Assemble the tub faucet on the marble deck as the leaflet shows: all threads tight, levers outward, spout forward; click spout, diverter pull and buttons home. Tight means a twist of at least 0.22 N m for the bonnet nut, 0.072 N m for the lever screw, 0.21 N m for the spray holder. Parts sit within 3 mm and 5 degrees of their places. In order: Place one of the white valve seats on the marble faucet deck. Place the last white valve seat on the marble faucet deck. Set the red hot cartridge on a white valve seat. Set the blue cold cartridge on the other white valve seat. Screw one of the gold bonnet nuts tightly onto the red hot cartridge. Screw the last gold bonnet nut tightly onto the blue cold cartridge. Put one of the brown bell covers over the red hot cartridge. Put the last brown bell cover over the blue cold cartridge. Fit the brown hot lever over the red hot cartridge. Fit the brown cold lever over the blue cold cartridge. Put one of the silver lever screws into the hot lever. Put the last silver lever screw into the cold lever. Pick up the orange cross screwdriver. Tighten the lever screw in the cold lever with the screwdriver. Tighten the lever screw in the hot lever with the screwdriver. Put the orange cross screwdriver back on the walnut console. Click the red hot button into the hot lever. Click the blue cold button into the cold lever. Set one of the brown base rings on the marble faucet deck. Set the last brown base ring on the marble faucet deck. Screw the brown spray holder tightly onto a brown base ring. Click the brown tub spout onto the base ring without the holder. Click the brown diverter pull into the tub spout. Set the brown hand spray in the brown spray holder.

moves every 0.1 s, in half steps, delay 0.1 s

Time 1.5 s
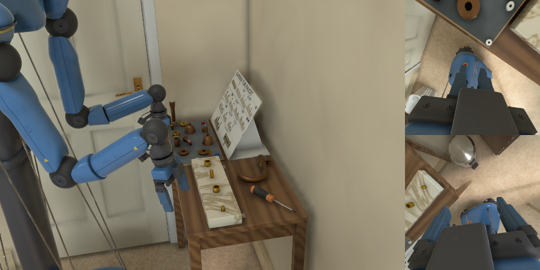C528 R467698514519598497456506410094e387675528 L445728656499600501555501416026e368680638

R430496401493518493500 L552514392498472498500
R421494405491518493500 L552516392498470500500
R414490410491518493500 L555516391498470500500
R409488418491518493500 L553514391498470500500
R402486425491518495500 L552514392498470500500
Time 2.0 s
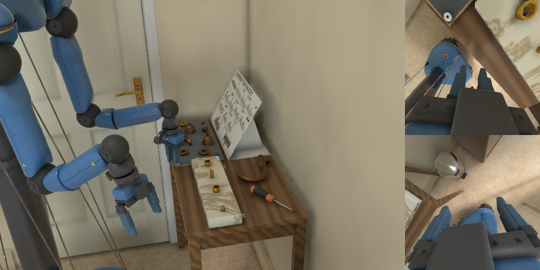C528 R446696488525596488442505419094e370679526 L459732626500600501576501435026e379679638

R396482436490520497500 L546512408498476498500
R395480444488520496500 L537508429498482498500
R405480456490518497500 L523504457498488500500
R423482471492514499500 L509502483
R454490483494508499500 L502500498
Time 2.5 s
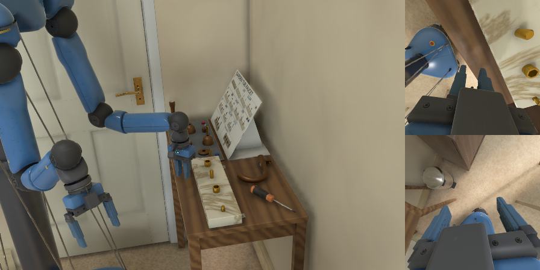C528 R419691473526593475429501429094e356680533 L468735607500600500586500450026e392677632

R483496493
L502500500500500500500
hold
hold
hold
